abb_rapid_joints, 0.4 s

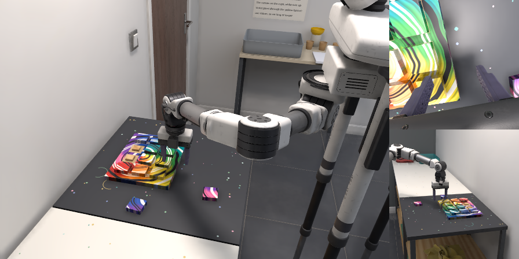R joints -66 100 97 115 83 78 39, 680 66 71, 0 -1 -100, -100 -4 0, 70. Torso joints 638. Base. Camera 439 933 749, 17 -84 -52, -98 -21 3
MoveAbsJ [-65.6,100.5,97.4,115.3,83.3,78.5,39.4], vmax, fine, tool0;
g_MoveTo 69.8;
Set_torso [638.3];
Set_base [0.0,0.0,0.0];

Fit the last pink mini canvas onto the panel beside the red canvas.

MoveAbsJ [-83.7,102.3,96.8,130.6,85.0,76.8,39.2], vmax, fine, tool0;
Set_torso [639.3];
Set_base [-0.2,0.0,0.0];
